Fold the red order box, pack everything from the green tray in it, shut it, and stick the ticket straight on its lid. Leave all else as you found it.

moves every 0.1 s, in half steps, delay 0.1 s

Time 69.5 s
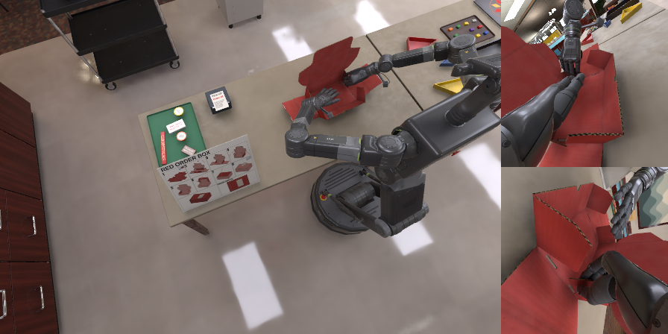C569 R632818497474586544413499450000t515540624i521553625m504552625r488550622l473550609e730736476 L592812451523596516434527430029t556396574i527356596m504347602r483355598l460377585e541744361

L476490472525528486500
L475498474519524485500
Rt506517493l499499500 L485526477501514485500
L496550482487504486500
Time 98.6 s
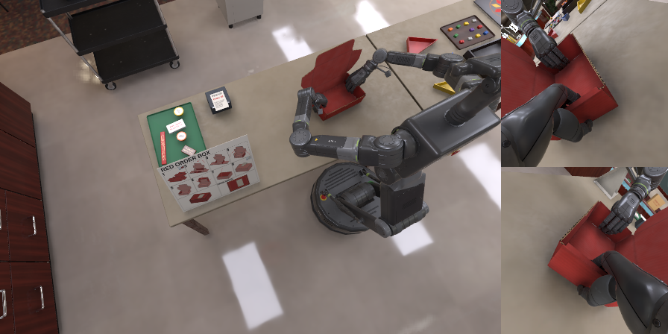C569 R640822487501600499414500449004t515540623i521559624m504559625r488559620l473558608e726756470 L586822455500600500413500450005t516462622i521443624m504441624r487441622l473440609e549756372

hold
Rr500499500l501500500 Lt503479491i500513495m500505498r501504498
Li499514495
Lt503478491m500506498
Lr500503499
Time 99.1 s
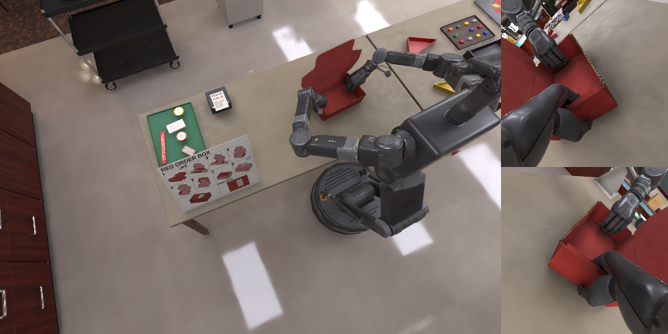C569 R640822487500600499414500449004t515540623i521559624m504559625r488559621l473558608e726756470 L586822455501600500413500451004t516462622i520443624m504442624r488442621l473442609e549756372

Li500514494
L499496497
L498496499
hold
hold
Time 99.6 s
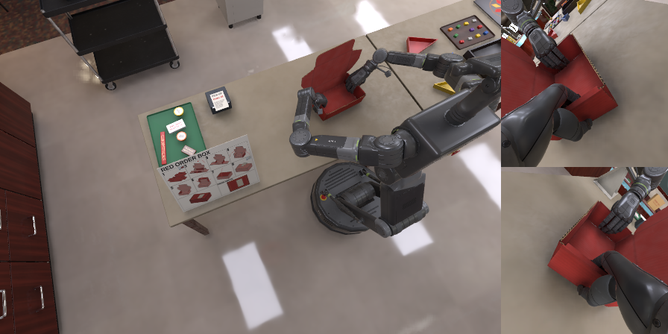C569 R640822487500600499414500449004t515540623i521559624m504559625r488559621l473558608e726756470 L585822455501600500413501451004t516462623i521443625m504442624r487442621l473441609e549756372

hold
R502498492514506507500t500517493i499488496r500498499 L496498503513504509500t502479491i499513495
R501500485528510515500t499514494i499489496m501493496l501500500 L493498505528506516500t502482493i499512496m501505499
R502500483533508519500t499512495i499490497m501494497r500499500 L496500498534504517500t501484494i499511496m501504499e485496463
